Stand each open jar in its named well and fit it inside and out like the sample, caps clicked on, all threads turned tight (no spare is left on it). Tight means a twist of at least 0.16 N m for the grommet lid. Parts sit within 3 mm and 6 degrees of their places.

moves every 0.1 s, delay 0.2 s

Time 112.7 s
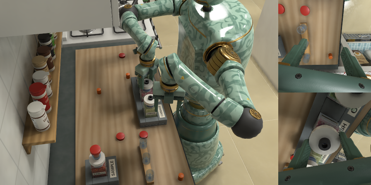C545 R508725484500600500572500570058e485673553 L527700424500600500600500494070e582664381

R499501500500550500500
R499501500500539500500
R499501500500520500500
hold
hold
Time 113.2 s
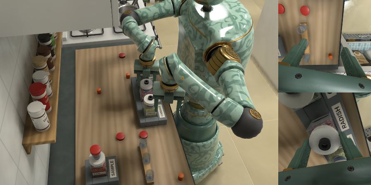C545 R508725484500600501599500489058e486681553 L527700424500600500600500494070e582664381

R499501500500499501512
R499500500500496501500
R500499500500478500500
R501499500500459500500
R501500500500450500500
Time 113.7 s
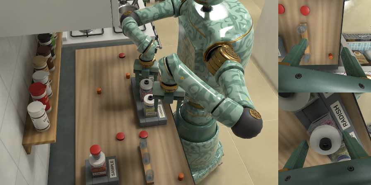C545 R507725484500600501599500486070e486681553 L527700424500600500600500494070e582664381

R501499500500448500500
R500499501500449500500
R500500501500449501500
R501500500500449501500e499490502
R501499500500448500500
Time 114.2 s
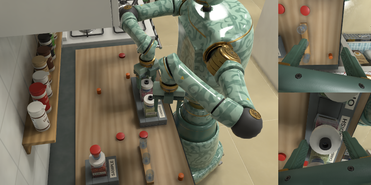C545 R507725484500600500575500566070e485673553 L527700424500600500600500494070e582664381

R500499500500449500500
R500499500500449500500
R501500501500448500500
R501500501500449500500
R500500500500449501500
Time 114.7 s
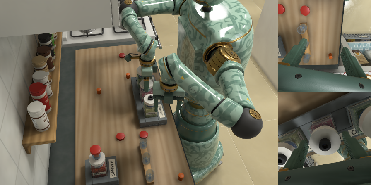C545 R507725484500600500490500599070e485666553 L527700424500600500600500494070e582664381

R500500500500448501500
R500499500500449500500
R500499501500449500500
R501500500500448500500
R501500500500448500500e501494500
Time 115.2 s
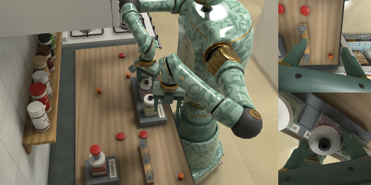C545 R507725484500600500413500550070e486660553 L527700424500600500600500494070e582664381

R501499500500449500500
R500499501500449500500
R500500501500448501500
R501500500500448500500
R501499500500449500500
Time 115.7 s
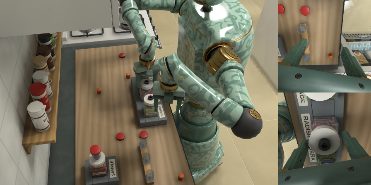C545 R507725484500600500409500458070e487655553 L527700424500600500600500494070e582664381

R500500500500452500500
R500500500500470500500
R500499500500489500500
hold
hold
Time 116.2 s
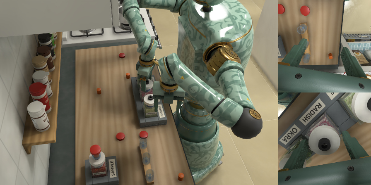C545 R507725484500600500467500405070e488652552 L527700424500600500600500494070e582664381

R500500501500500500483
hold
hold
R501500500
R501501500
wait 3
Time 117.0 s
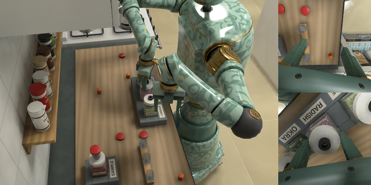C545 R507725484500600500471500404058e488651552 L527700424500600500600500494070e582664381

R501502500500504500500
R501502500500521500500
R501501500500539500500
R500501500500549500500
R500501500500551500500
R500501500500551500500
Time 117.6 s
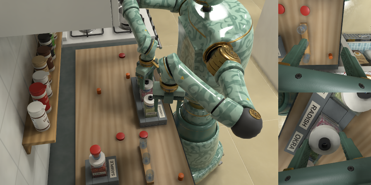C545 R507725484500600500445500416058e488652552 L527700424500600500600500494070e582664381

R500501500500551500500
R500501500500551500500
R500501499500551499500
R500501499500551499500
R500501499500551500500
